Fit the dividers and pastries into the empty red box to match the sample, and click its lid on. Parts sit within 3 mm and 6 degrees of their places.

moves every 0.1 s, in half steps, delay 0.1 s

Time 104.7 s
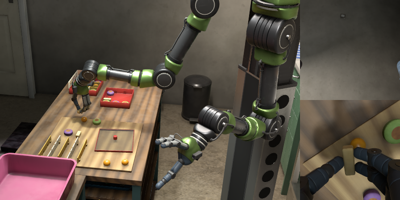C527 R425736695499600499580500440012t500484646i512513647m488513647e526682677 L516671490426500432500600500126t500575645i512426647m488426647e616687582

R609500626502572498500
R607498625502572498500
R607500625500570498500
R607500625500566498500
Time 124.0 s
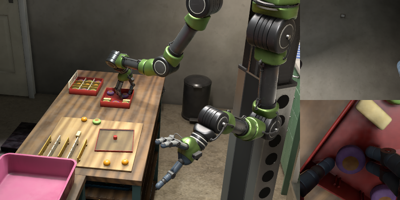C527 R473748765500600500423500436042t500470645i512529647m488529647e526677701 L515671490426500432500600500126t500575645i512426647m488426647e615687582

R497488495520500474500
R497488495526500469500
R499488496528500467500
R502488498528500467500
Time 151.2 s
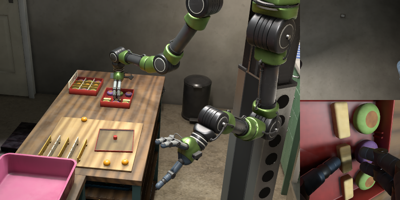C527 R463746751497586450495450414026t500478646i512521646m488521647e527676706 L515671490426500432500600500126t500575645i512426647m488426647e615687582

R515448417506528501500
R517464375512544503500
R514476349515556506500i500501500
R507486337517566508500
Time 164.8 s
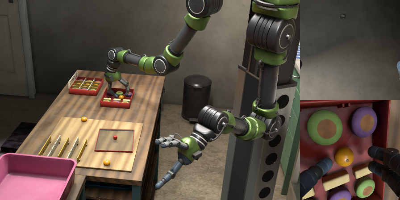C527 R468745759543590496590456491048t500467645i512532646m488532647e526676703 L515671490426500432500600500126t500575645i512426647m488426647e615687582

R521488497496500456500
R517490498497500469500
R511494498
hold
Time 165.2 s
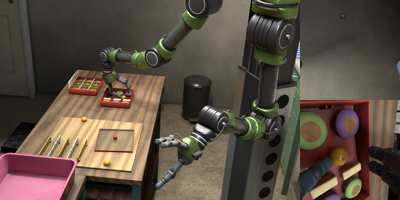C527 R471744759563577494577436493048t500467645i512532646m488532647e516669709 L515671491426500432500600500126t500575645i512426647m488426647e615687582

hold
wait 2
R502498498
R504498499
R508498502
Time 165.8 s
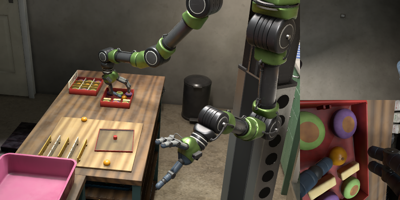C527 R471743759564577494576436493048t500467645i512532646m488532647e515668709 L515671490427500432500600500126t500575645i512426647m488426647e615687582

R514498503
R520498501
R523498497
R524498495
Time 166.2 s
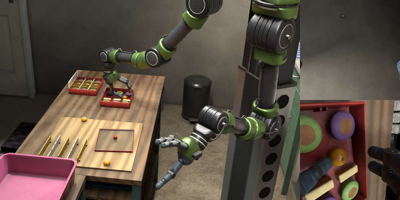C527 R473743759564577494576436493048t500467645i512532646m488532647e517669709 L515671490426500432500600500126t500575645i512426647m488426647e615687582

R517496496
hold
hold
hold
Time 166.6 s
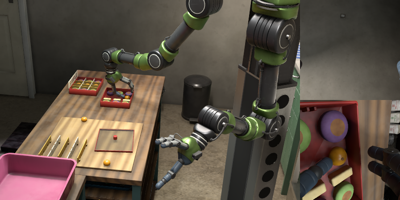C527 R476743758564577494576436493048t500467645i512532646m488532647e520672707 L516671490427500432500600500126t500575645i512426647m488426647e615687582

R500474500
R493452494
R473440465500498508500
R452446432501496515500
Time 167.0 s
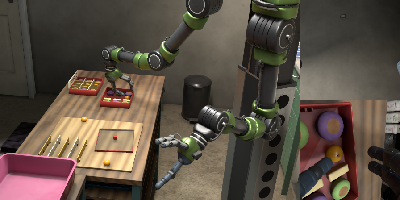C527 R475739758564577494577436493048t500467645i512532646m488532647e520672707 L515671491426499432500600500126t500575645i512426647m488426647e615687582

R434462403501494523500
R427476389502492527500
R424488384501490533500
R422494384500490535500
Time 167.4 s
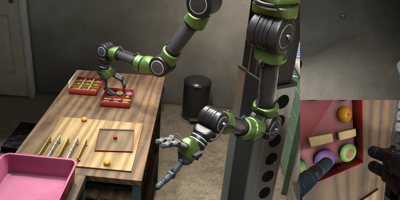C527 R463733742553585497585447495048t500467645i512532646m488532647e522676699 L515671490427500432500600500126t500575645i512426647m488426647e615687582

R424496384500490537500
R424496384499490539500
R424496384499490541500
R423498382497490540500
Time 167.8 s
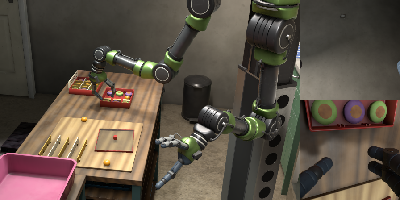C527 R449733723533594501594467501048t500467645i512532646m488532647e526680689 L515671490427500432500600500126t500575645i512426647m488426647e615687582

R422500384497490538500
R424506386496490536500
R430516394497492532500
R438526406498494526500
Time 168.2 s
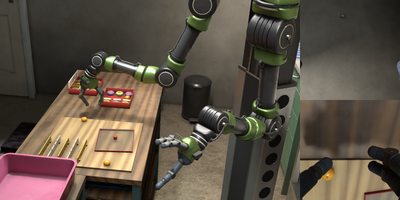C527 R436733706514599501599486506048t500467645i512532646m488532647e528682683 L516671490427500432500600500126t500575645i512426647m488426647e615687582

R455536430497494520500
R471542456499496514500
R486532478
hold
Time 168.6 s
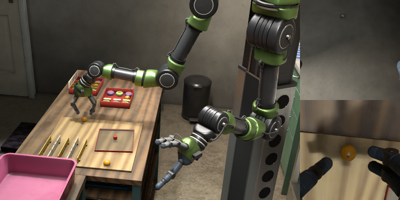C527 R426740692501600501599499510048t500467645i512532646m488532647e528682679 L515671490426500432500600500126t500575645i512426647m488426647e615687582

R500504498
hold
hold
Rt500504500i500496500m500495499
Rt500505500
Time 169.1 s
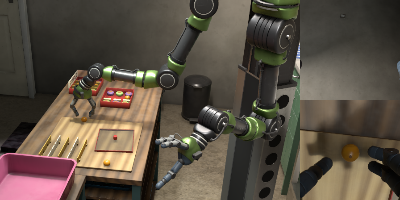C527 R426741691500600500599500510048t500467645i512532646m488532647e529683679 L516671490426500432500600500126t500575645i512426647m488426647e615687582

Ri500496500m500495500
Rt500503499m500498500
Rt500512497i500491499m500491499
Rt500503500i500499500m500498500
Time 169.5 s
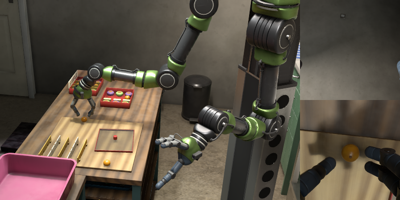C527 R426741691500600500599500510038t500473645i512528646m488527646e529683679 L516671490426500432500600500126t500575645i512426647m488426647e615687582

Rt500498501m500501500
R502502500
R502508498i500501501
R502512498
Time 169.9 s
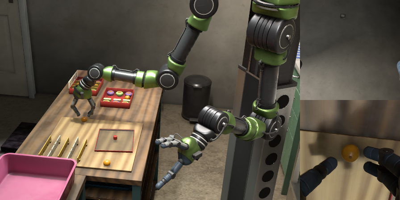C527 R426741691500600500599500510036t500473645i512526646m488526646e529683679 L516671490426500432500600500126t500575645i512426647m488426647e615687582

R502512498
R502514500
R502514500
R502512500
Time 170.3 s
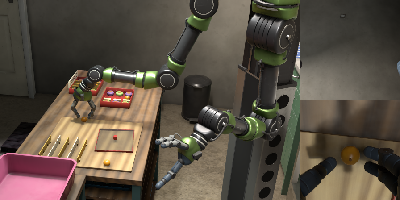C527 R426744691500600500599500510037t500473645i512526647m488527646e529683679 L516671490426500432500600500126t500575645i512426647m488426647e615687582

R502512500
R502512498
R502514498
R502510500
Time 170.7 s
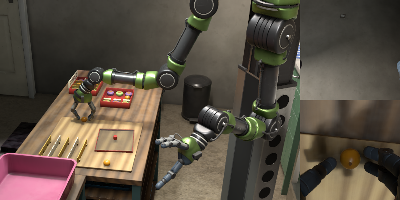C527 R426746691500600500600500510037t500473645i512526647m488527646e528682679 L516671490426500432500600500126t500575645i512426647m488426647e615687582

hold
R502500500
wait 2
Rt500505500i500494500m500496500
hold
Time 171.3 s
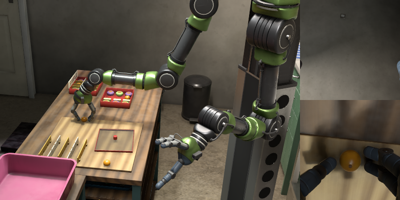C527 R426748691500600500600500510037t500473645i512526647m488527646e528682679 L516671490426500432500600500126t500575645i512426647m488426647e615687582

Rt500505500i500494500m500496500
Rt500505500i500494500m500496500
Rt500505500i500494500m500496500
Rt500500499i500499499m500496500
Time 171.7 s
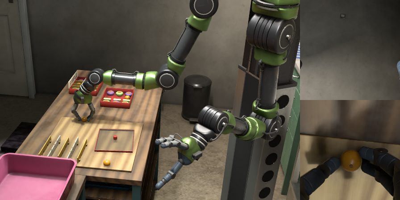C527 R426748691500600500600500510026t500478646i512520647m488522646e528682679 L516671490426500432500600500126t500575645i512426647m488426647e615687582

Rt500499500m500496500
Rt500502499i500497499m500501500
Rt500506499i500495499m500500499
hold
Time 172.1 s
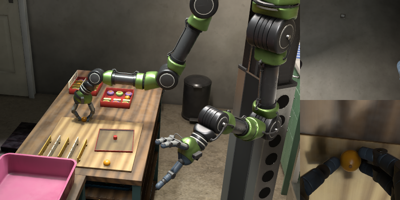C527 R426748691500600500600500510024t500478646i512519647m488519646e528682679 L516671490426500432500600500126t500575645i512426647m488426647e615687582

R502494500m500498500
R502474500t500503499m500498500
R506454508
R517442535500502500500i500495499
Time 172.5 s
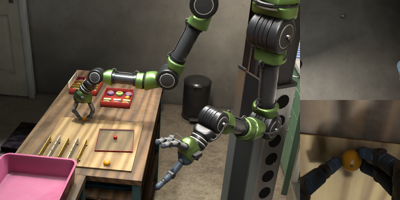C527 R426746691500600500599500510022t500480645i512519647m488520646e528682679 L515671490426500432500600500126t500575645i512426647m488426647e615687582

R532444565500504500500
R544458592500508500500
R551472606500508500500
R554486613500510500500
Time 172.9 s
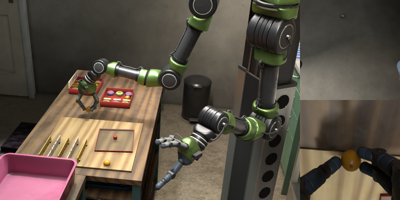C527 R431737702500600500600500507022t500480645i512518647m488520646e532684680 L516671490426499432500600500126t500575645i512426647m488426647e616687582

R556494615500510500500
R555496617500512500500
R555496617500512500500
R556498615500512500500
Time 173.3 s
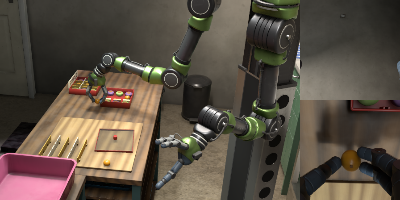C527 R441736722500600500600500501022t500480645i512518647m488520646e536684685 L516671490426500432500600500126t500575645i512426647m488426647e615687582

R556498615500510500500
R556500615500510500500
R554500613500510500500
R550504606
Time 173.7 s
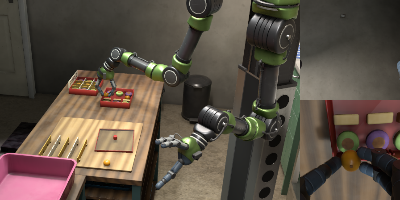C527 R449736739500600499600500495021t500480645i512518647m488519646e538684690 L516671490426499432500600500126t500575645i512426647m488426647e615687582

R544506592500506498500
R537512572502504498500
R527514551502504500500
R518510529
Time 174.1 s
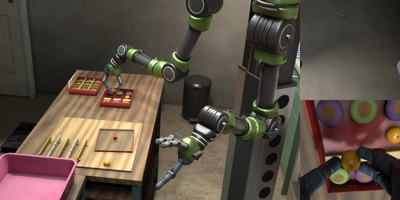C527 R456737756500600499600500491021t500480645i512518647m488519646e537683696 L516671491426499432500600500126t500575645i512426647m488426647e615687582

hold
R503498503
hold
hold
R502510500
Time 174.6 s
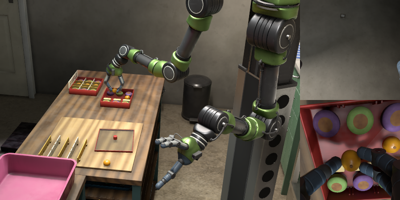C527 R458739760500600500600500490021t500480645i512518647m488519646e537682697 L515671490426500432500600500126t500575645i512426647m488426647e615687582

R502522500
R502534498
R502536498
R502534498500500500500
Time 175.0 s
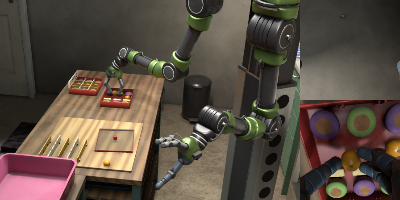C527 R458743760500600500600500490021t500480645i512518647m488519646e537682697 L515671490426500432500600500126t500575645i512426647m488426647e615687582

R502530498
R502520500
R502514498
hold
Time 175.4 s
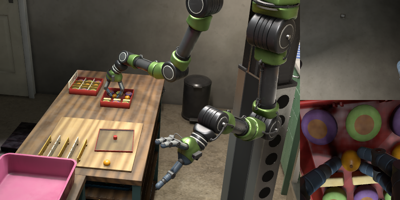C527 R458748760500600500600500490021t500480645i512518647m488519646e537682698 L515671490426500432500600500126t500575645i512426647m488426647e615687582

hold
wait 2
Rt500501500i500498499
Rt500499500i500499500m500499500
Rt500498500i500502500m500502500
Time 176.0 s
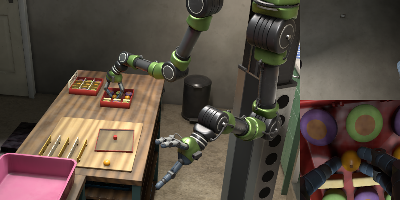C527 R458749760500600500600500490021t500480645i512518647m488519646e537682698 L515671490426500432500600500126t500575645i512426647m488426647e615687582

Rt500497500i500503500m500503500
Rt500496500i500505500m500505500
Rt500493500i500510500m500508500
Rt500490500i500512500m500510500
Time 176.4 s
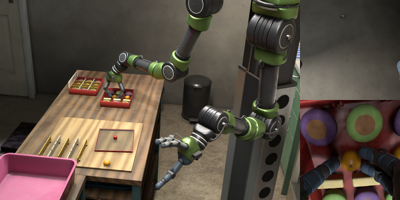C527 R458749760500600500600500490027t500477645i512520647m488522646e537682698 L515671490426500432500600500126t500575645i512426647m488426647e615687582

hold
hold
hold
R504496501500500508500
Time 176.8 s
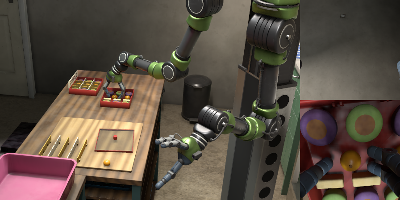C527 R458749760500600500600500490047t500468645i512532647m488531646e537682698 L515671490426500432500600500126t500575645i512426647m488426647e615687582

R506492499501500523500
R508488500504500536500
R509484498504500544500
R509482498504500546500
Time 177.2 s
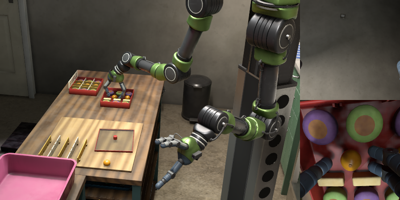C527 R458748760490599501599510490048t500467645i512532647m488532646e541684695 L515671491426500432500600500126t500575645i512426647m488426647e615687582

R506484499503500548500
R502486500503500548500
R496488501505500548500
R490490500505500548500
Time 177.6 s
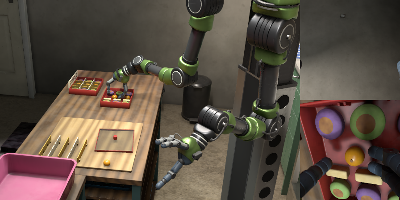C527 R458745760463593503592537491048t500467645i512532647m488532646e548686690 L516671490427500432500600500126t500575645i512426647m488426647e615687582

R484490500503500548500
R479492503503502540500
R472494504
R472496504
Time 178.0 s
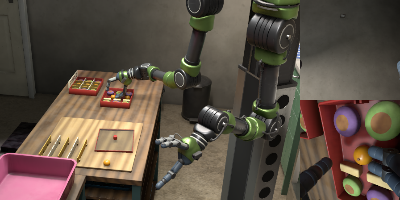C527 R455744760440579505579561493048t500467645i512532647m488532646e551687688 L516671490426500432500600500126t500575645i512426647m488426647e615687582

R475498500
R485498501
R492498500
hold
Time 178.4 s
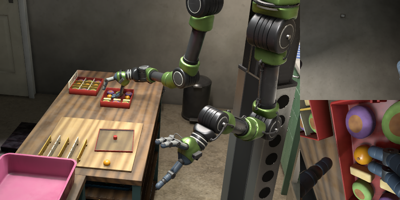C527 R451744760436577506576564492048t500467645i512532647m488532646e549686690 L515671490426500432500600500126t500575645i512426647m488426647e615687582

hold
hold
R506474499
R508454492
R512442458501494496500
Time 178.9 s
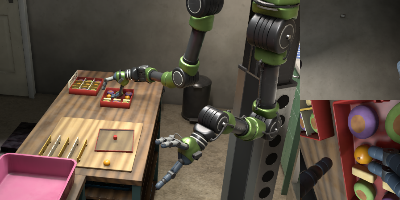C527 R450743760436577506576564492048t500467645i512532647m488532646e549686690 L515671490426500432500600500126t500575645i512426647m488426647e615687582

R512446414499490494500
R514462376498484489500
R515476354499480487500
R516488343500476484500
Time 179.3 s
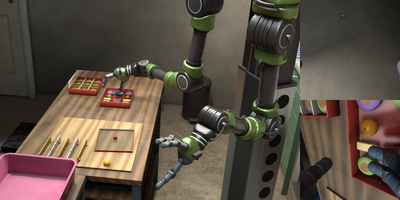C527 R452734749439579503579561496048t500467645i512532647m488532646e555688681 L516671490427499432500600500126t500575645i512426647m488426647e615687582

R516494342500474482500
R516496342500472482500
R516498342503470480500
R516498342503468480500
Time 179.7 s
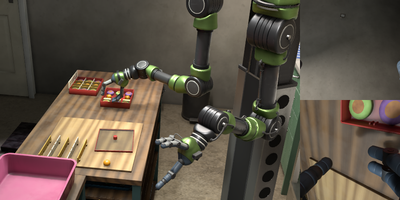C527 R454733722448585495585553508048t500467645i512532647m488532646e564689671 L516671490427500432500600500126t500575645i512426647m488426647e615687582

R516498342503466478500
R514498341505466479500
R514498341505466477500
R514498341507466477500
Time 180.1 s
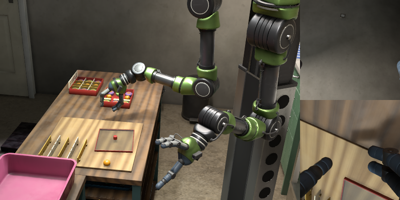C527 R456733694461591489588541526048t500467645i512532647m488532646e572688668 L516671490427500432500600500126t500575645i512426647m488426647e615687582

R514498341507464477500
R514496339509464479500
R513498339509466479500
R514498339510466482500
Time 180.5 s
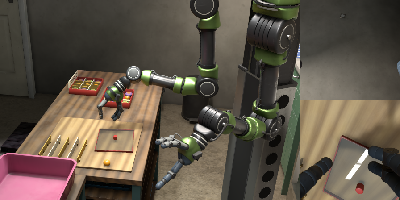C527 R458733667476596488585527545048t500467645i512532647m488532646e573688672 L516671490427500432500600500126t500575645i512426647m488426647e615687582

R513498339510468482500
R515498337512468484500
R513498337512470484500
R514500339511474486500
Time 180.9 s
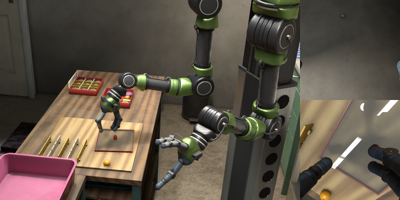C527 R461733639488599492577514562048t500467645i512532647m488532646e565689674 L516671490427500432500600500126t500575645i512426647m488426647e615687582

R513506345509476488500
R514514360509480490500
R513524380506484491500
R510534414503488495500
